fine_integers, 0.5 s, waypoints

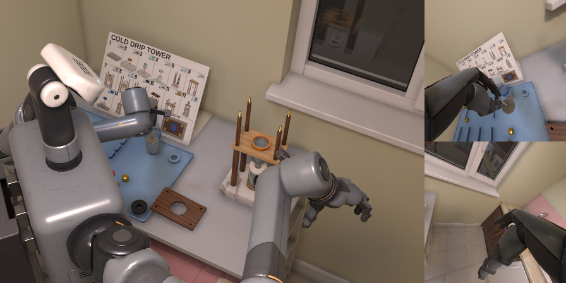R 542 -224 1338, 0 0 -100, 100 0 0, 96, tips 17 -13 122, 29 106 123, 6 107 125, -18 107 121. L 366 460 1040, 0 0 -100, -47 -88 0, 0, tips 17 -37 123, 24 -58 125, 6 -45 64, -14 -43 56. Base. Camera -14 -780 2315, 30 62 -72, 91 -40 3
54170,-22384,133780,22227,22198,0,9600,1683,-1270,12193,2906,10597,12349,560,10700,12461,-1797,10679,12108,36579,45987,103993,-30426,7684,10,0,1670,-3654,12342,2449,-5811,12470,560,-4504,6364,-1357,-4297,5627,0,0,0

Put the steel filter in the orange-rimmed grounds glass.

54207,-22414,133746,22234,22204,0,9600,1682,-1267,12195,2905,10594,12350,560,10697,12462,-1797,10676,12109,44084,36608,106461,-29640,10428,27,0,2082,-4882,11990,2351,-4526,11973,560,-4513,6366,-1338,-4307,5629,7,10,0
